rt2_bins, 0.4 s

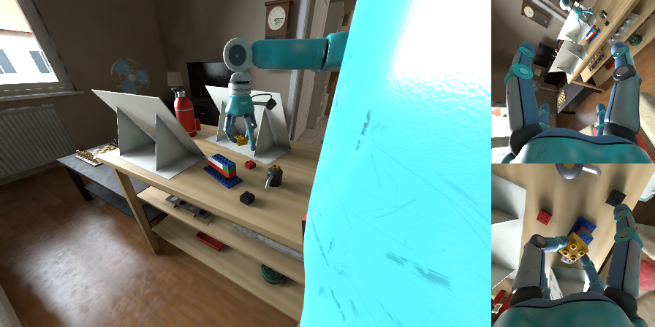R 377 -484 151, 0 -1 -100, 53 85 -1, 25, tips 0 -19 122, 75 0 122, 0 20 122, -83 0 119. L 421 310 407, 13 -96 -26, -96 -7 -26, 126, tips 0 73 123, 73 0 123, 0 -73 123, -73 0 123. Base. Head -60 30. Camera 122 -78 339, 44 -75 -50, -86 -51 0

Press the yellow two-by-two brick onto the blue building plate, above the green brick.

0 156 148 96 129 128 174 234 128 128 128 128 128 128 128 128 128 128 128 128 128 128 128 128 128 128 0 128 128 128 128 128 128 128 128 128 128 128 128 128 128 128 128 128
